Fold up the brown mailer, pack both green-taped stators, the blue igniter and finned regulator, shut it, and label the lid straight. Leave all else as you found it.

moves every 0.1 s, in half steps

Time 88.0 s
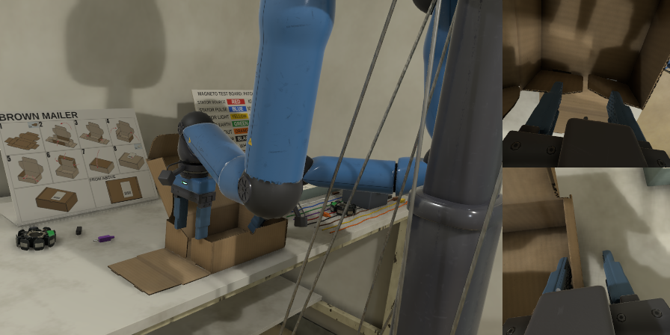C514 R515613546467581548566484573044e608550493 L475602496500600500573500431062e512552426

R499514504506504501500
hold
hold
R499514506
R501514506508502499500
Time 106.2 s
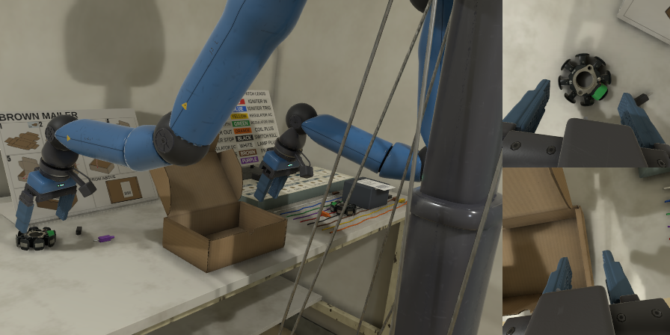C514 R517591541473593526569500572044e604550492 L390606501470594517548500588094e474539448

hold
L502496500500500502500
hold
hold
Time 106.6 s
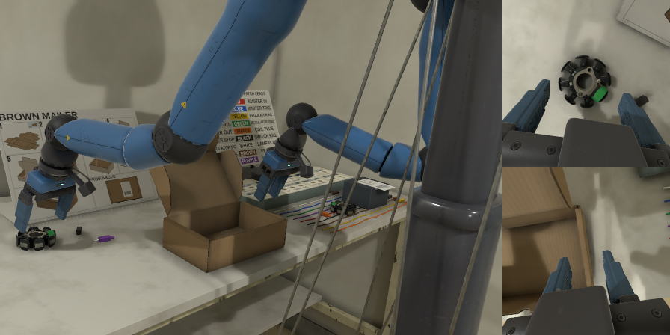C514 R517591541473593526569500572044e604550492 L390605501470594517548500588094e474539448

hold
R500500500
L500500498
hold
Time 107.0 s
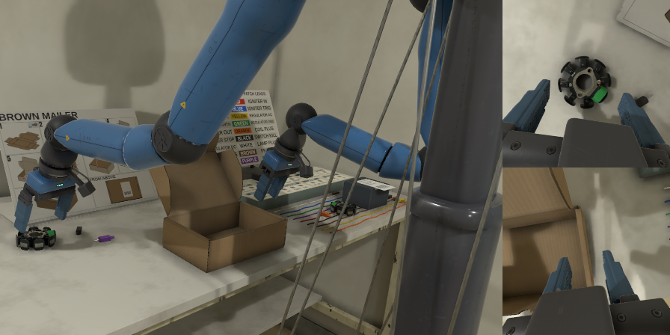C514 R517591541473593526569500572044e604550492 L390605501470594517548500588094e474539448

hold
hold
hold
L496518502
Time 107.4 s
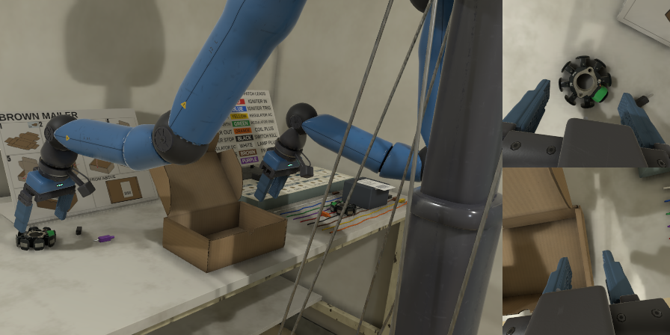C514 R517591541473593526569500572044e604550492 L389606501470594517548500588094e474539448

L493534505
L491538505
L491532507
L493528505
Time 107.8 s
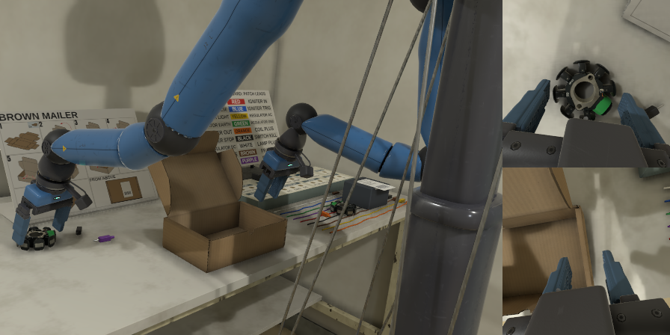C514 R517591541473593526569500572044e604550492 L387614502470594517548500588094e470536451

L493522505
L496512501
L498502500
hold
hold
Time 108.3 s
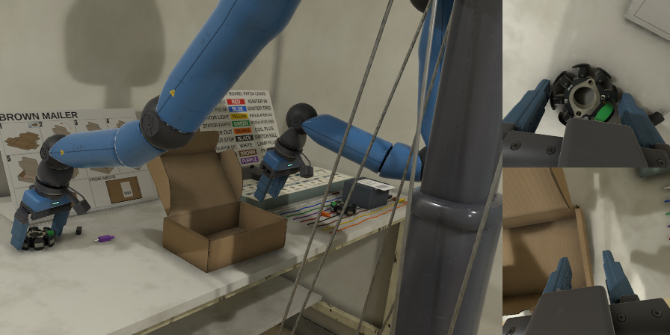C514 R517591541473593526569500572044e604550492 L387616503470594517548500588094e468534452

hold
hold
L502498500
L504498498
hold
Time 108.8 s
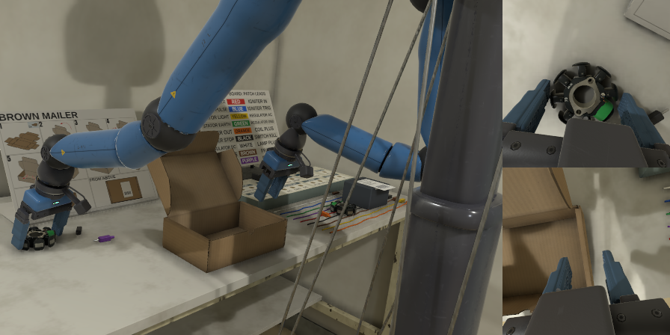C514 R517591541473593526569500572044e604550492 L387616502470594517548500588094e468534452

hold
hold
L498498500500500500460
L498500500500500500460
L500500500500500500460
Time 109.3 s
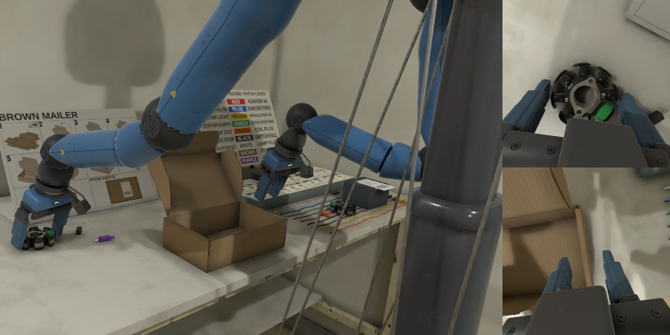C514 R517591541473593526569500572044e604550492 L387616502470594517548500588094e468534452

hold
hold
L502500500500500500460
L500500500500500500490
L500500500500500500490
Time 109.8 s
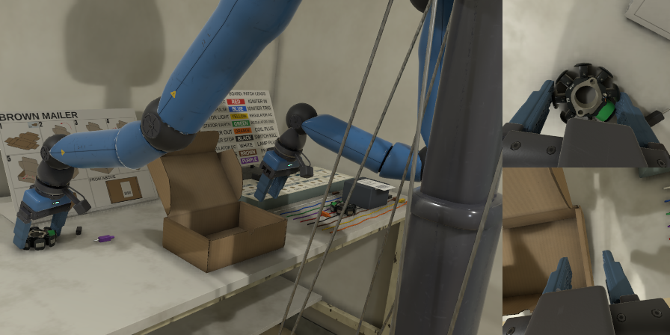C514 R517591541473593526569500572044e604550492 L387616502470594517548500588084e468534452

L500488500500500500490
L500468500
R502498500 L506442499
L518424498
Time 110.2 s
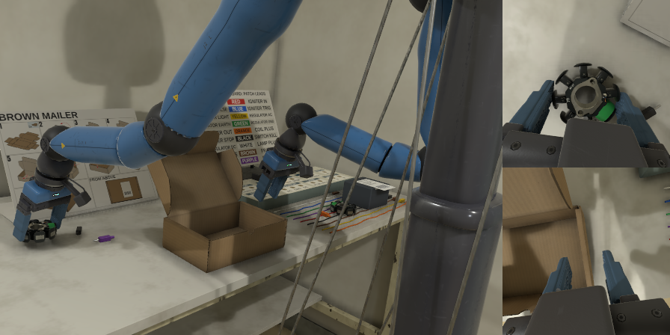C514 R517591541473593526569500572044e604550492 L387610502470594517548500588084e471536450

L545422492500504500500
L579436486500506500500
L601450483498508502500
L607454482498508502500
